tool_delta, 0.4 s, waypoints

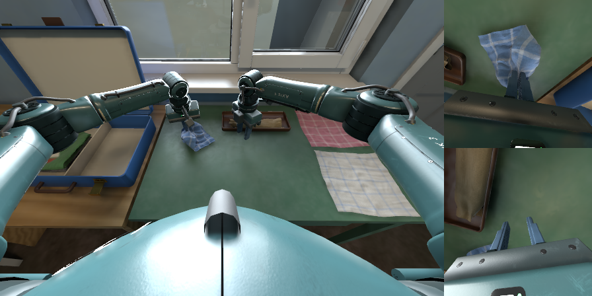R 85 445 454, -1 100 0, 55 0 -84, 36. L -138 439 481, -1 98 22, -98 4 -21, 4. Base. Head 0 50. Camera 1265, 0 76 65, 100 0 0

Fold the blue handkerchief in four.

R498499500501499501508 L501501500501500495501
